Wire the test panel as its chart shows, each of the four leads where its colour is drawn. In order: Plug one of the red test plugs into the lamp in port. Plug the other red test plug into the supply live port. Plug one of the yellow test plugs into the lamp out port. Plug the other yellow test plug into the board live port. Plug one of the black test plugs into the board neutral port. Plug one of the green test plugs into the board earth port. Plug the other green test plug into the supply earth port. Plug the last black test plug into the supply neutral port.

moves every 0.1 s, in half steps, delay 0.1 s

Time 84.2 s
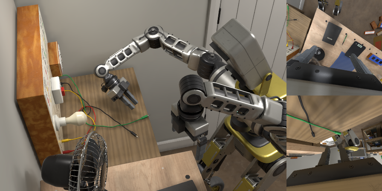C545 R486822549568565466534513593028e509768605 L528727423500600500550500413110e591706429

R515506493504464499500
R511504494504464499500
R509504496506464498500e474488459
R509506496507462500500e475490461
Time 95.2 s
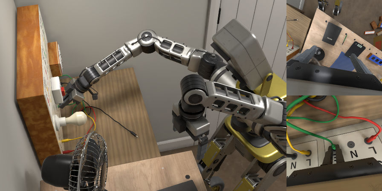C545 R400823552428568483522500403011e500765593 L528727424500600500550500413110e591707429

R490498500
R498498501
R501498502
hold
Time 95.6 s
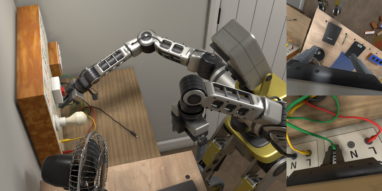C545 R400823552428567483522500403010e501765594 L528727423500600500550500413110e591707429

hold
R500498500500500503518
hold
hold
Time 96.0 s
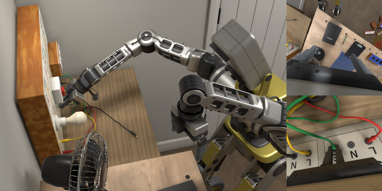C545 R400823552427566483522500403010e501766594 L527727423500600500550500413110e591707429

hold
hold
hold
hold
hold
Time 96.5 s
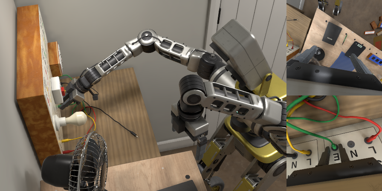C545 R400823553426565483522500402028e501766594 L528727423500600500550500413110e591707429

R507496502e504492505
R512490503
R522484503500496500500
R531482504500490500500
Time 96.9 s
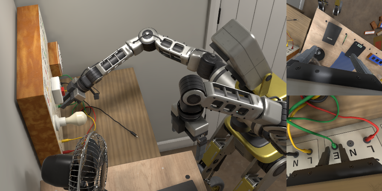C545 R402821553426565483523500403028e502764596 L528727423500600500550500413110e591707429

R531484501500480500500
R529486498499470498500
R531488494500464500500
R533490490500464500500
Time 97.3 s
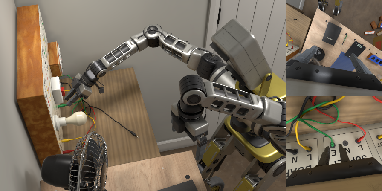C545 R408818553431566470539500408028e507765603 L528727423500600500550500413110e591707429

R539492488500462500500
R545494486500462500500
R548496484500462500500
R553498480500462500500
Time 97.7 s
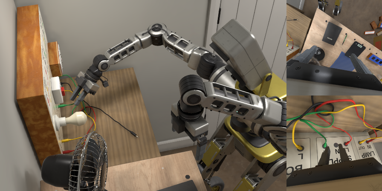C545 R417816550441565452563499422028e512767608 L528727423500600500550500413110e591707429

R555500480501462502500
R560502479501462502500
R561502478500462500500
R563502477500462500500
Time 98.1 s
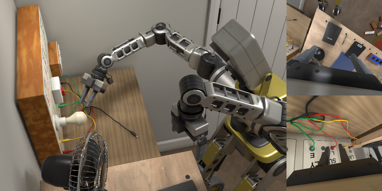C545 R430816546457565438582500443028e517768612 L528727423500600500550500413110e591707429

R563504477500462500500
R565504476500462500500
R565506476502462499500
R563506474502462499500
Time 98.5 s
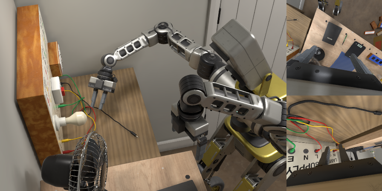C545 R444817541476565428595500468028e519769614 L528727423500600500550500413110e591707429

R562506475500462500500
R561508478500462500500
R560510479499462498500
R556510478499462498500
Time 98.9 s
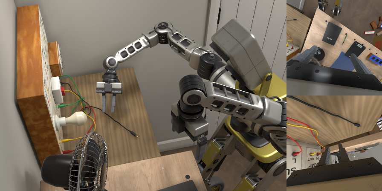C545 R457818536497566425600500497028e520770615 L528727423500600500550500413110e591707429

R553510480500464500500
R549512482500464500500
R545512483500462500500e478494484
R539512485500462500500e473490478 Le503496498
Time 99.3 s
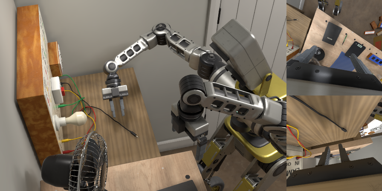C545 R469821532518565427597500524028e517770613 L528727423500600500550500413110e591707429

R533512487500464500500
R528514491500464500500
R522514493502462499500
R516514495500462500500
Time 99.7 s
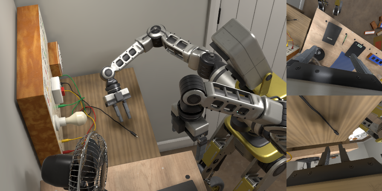C545 R476824529538565435586500551028e511768608 L528727423500600500550500413110e591706429

R512518496500464500500
R509520498500468500500
R504516499500476500500
R501512502500484500500
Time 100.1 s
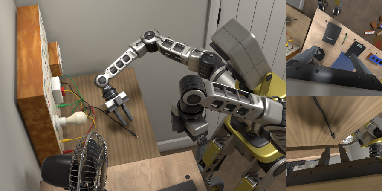C545 R478827528554565446570500571028e504769600 L528727423500600500550500413110e591706429

R501506502
hold
hold
hold
hold
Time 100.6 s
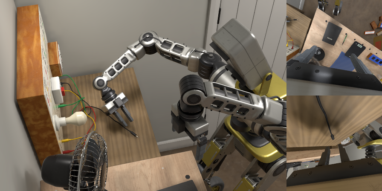C545 R478828529556565449567500574028e503770597 L528727423500600500550500413110e591706429

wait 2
R505510494
R512522489500504500500e499498498 Le500502500
R518534484502506499500
R518538481501506502500
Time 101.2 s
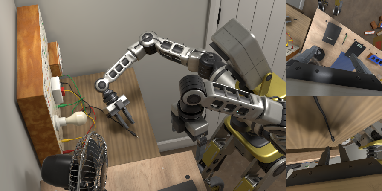C545 R480832527555565448568500573028e503770597 L528727423500600500550500413110e591706429

R516538485
R510528490500502500500
R505520494
R502512496
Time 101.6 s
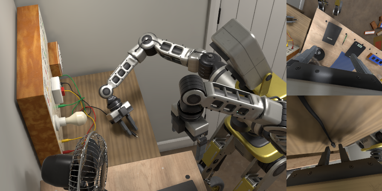C545 R483839524554566447570500571028e502772596 L528727423500600500550500413110e591706429

R502506499
hold
hold
hold
R500500500500500500472
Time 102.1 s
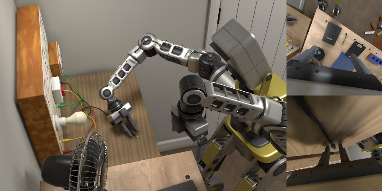C545 R483840524554566447570500571028e502772596 L528727423500600500550500413110e591706429

hold
hold
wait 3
R500492500
R499484498500504500500
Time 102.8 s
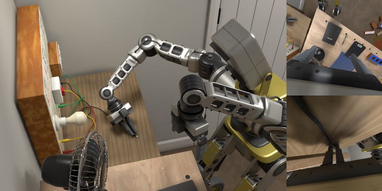C545 R483840524554566447570500571010e502772596 L528727423500600500550500413110e591706429

R496474501500510500500
R492466503500518500500
R487464503500528500500
R482466503500534500500
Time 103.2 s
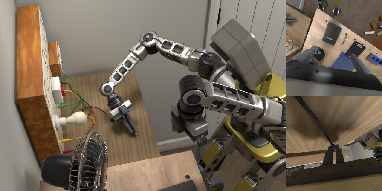C545 R482835524550566444575500566010e504771600 L528727423500600500550500413110e591706429

R476468505500536500500
R472470506499538498500
R466472508499538498500
R461472512500538500500
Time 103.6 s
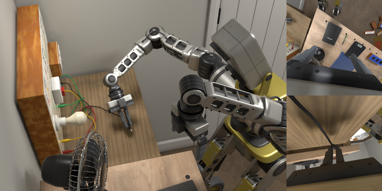C545 R478828525533566432590500543010e511770607 L528727423500600500550500413110e591706429

R455474514500538500500
R451476515500538500500
R447478516501538502500
R444478515501538502500
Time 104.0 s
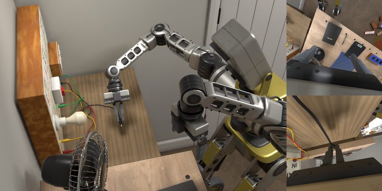C545 R468822528512566426599499516010e516769612 L528727423500600500550500413110e591706429

R442480517500538500500
R441482518498538501500
R441484518498538501500
R439486519500538500500
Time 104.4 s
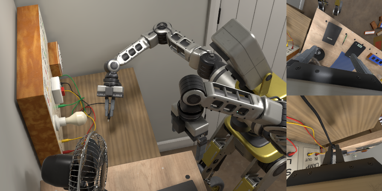C545 R455818531490566425599500487010e519769614 L528727423500600500550500413110e591706429

R439488519500538500500
R439488516500538500500
R441490518500538500500
R442494517500538500500
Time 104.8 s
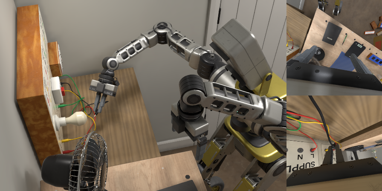C545 R442815535469566431591500459010e518769613 L528727423500600500550500413110e591706429

R445496517500538500500
R448498514500538500500e486488488 Le500502500
R451500515500538500500
R454500512501538502500
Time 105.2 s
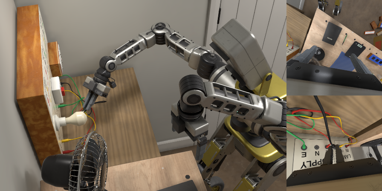C545 R430814539451566442576499435010e515767611 L528727423500600500550500413110e591706429

R461506512500540500500
R466508508500540500500
R470510507500538500500
R474510505500538500500
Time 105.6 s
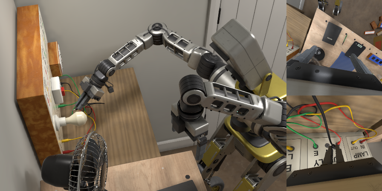C545 R421815541437566459554500416010e512766608 L528727423500600500550500413110e591706429

R475510504500538500500
R476506501500536500500
R480502500500526500500
R487500500500516500500
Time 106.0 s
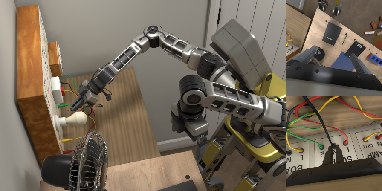C545 R415817542428566478530500404010e507765602 L528727423500600500550500413110e591706429

R494500499498508501500
hold
R500498500500500500500
hold
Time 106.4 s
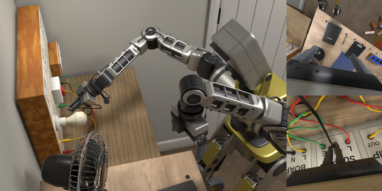C545 R414817542426565483522500402010e505765600 L528727423500600500550500413110e591706429

R500500500
hold
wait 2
R493514498e492496489
R484526495
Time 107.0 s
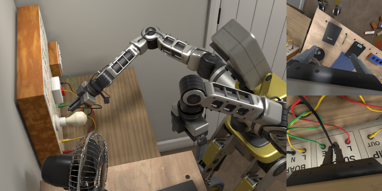C545 R414817542426565483522500402010e505765600 L528727423500600500550500413110e591706429

R479528496
R479526496
R479514496
R479504496
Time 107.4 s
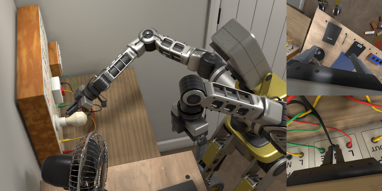C545 R410822541426565483522500402010e502765596 L528727423500600500550500413110e591706429

R479500496
R478500494
R478498494
R475498494
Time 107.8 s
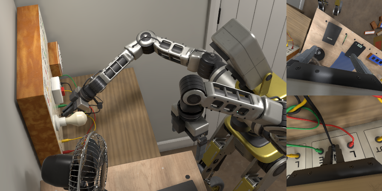C545 R405823540426566483522500402010e499765592 L528727423500600500550500413110e591706429

R474500495500500500500
R474500495
R476500495
R480500497
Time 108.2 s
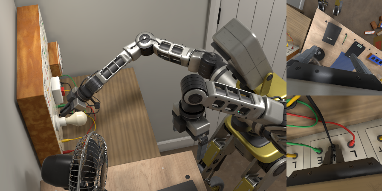C545 R403823539428567484522500402010e498765589 L528727424500600500550500413110e591706429

R489500498
R498500501
R500500500
R500500500
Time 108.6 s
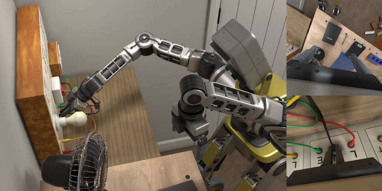C545 R403823539427567484522500402010e498766590 L528727423500600500550500413110e591706429

hold
hold
R500498500500500500518
hold
hold
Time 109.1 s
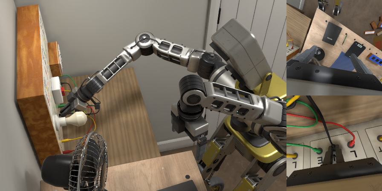C545 R403823539427566484522500402010e498766590 L527727423500600500550500413110e591706429

hold
hold
hold
R506498501
R512492503
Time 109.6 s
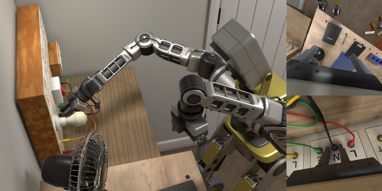C545 R403823539427566484522500402028e498766590 L528727423500600500550500413110e591706429

R528480507e518486527
R543470510
R558462513
R571458517
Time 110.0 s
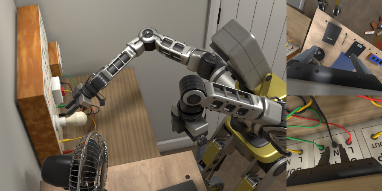C545 R411818541427566484522500402028e502764595 L528727423500600500550500413110e591707429

R579456518
R585454518
R585454518
R583456520
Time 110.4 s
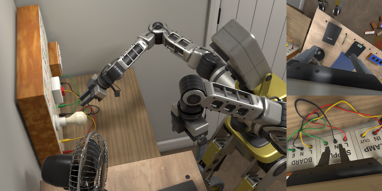C545 R428808545426566484522500402028e512765608 L528727423500600500550500413110e591707429

R576458517
R567462515
R548474511
R528484507
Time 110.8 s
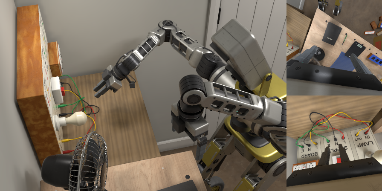C545 R444799548426566484522500402028e523769617 L528727423500600500550500413110e591707429

R510492503
R503498500
hold
hold
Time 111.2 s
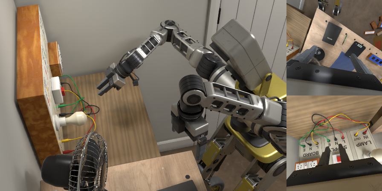C545 R446798549427566484522500402028e525770618 L528727423500600500550500413110e591707429

hold
hold
hold
hold
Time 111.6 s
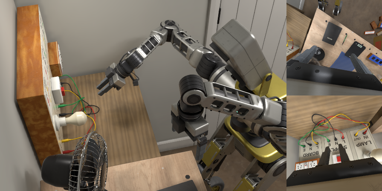C545 R446798549427566484522500402028e525770618 L528727423500600500550500413110e591707429

hold
hold
hold
hold
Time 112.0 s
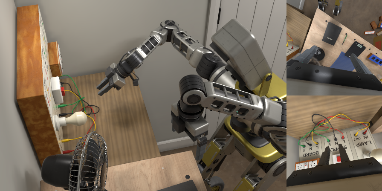C545 R446798549427566484522500402028e525770618 L528727423500600500550500413110e591707429

done
